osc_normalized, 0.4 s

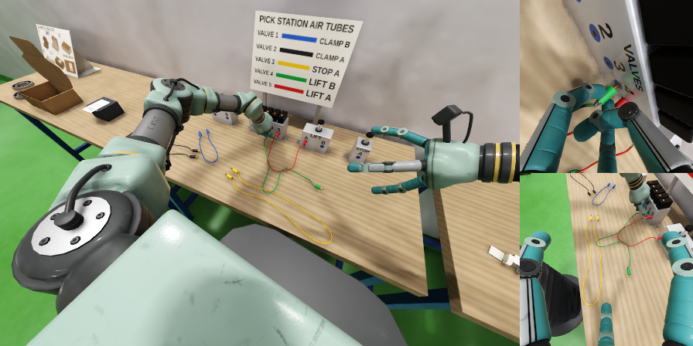R 436 -29 318, 9 81 -58, 83 -38 -40, 142, tips 0 -82 147, 71 41 147, -71 41 147. L 688 369 56, 52 -8 -85, 84 21 49, 20, tips 0 -29 103, 11 -3 146, -13 -5 147. Base. Head 33 52. Camera 90 41 607, 52 33 -79, 54 -84 0

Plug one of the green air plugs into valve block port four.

[-0.002, 0.004, 0.001, 0.000, 0.000, 0.000, -1.00, 0.000, 0.000, 0.000, 0.000, 0.000, 0.000, 0.000, 0.000, 0.000, 0.016, 0.000, 0.001, 0.107, 0.006, 0.002, 0.93, 0.000, 0.000, 0.000, 0.000, 0.000, 0.000, 0.000, 0.000, 0.000, 0.000, 0.000, 0.000, 0.000, 0.000]
